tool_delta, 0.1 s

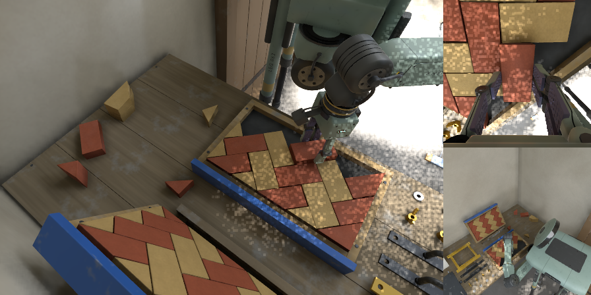R 219 533 341, -1 100 0, -15 0 99, 50. Base. Camera 1454, -1 84 54, 100 1 0

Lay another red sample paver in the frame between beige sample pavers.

R500500505500500500491 B500500500
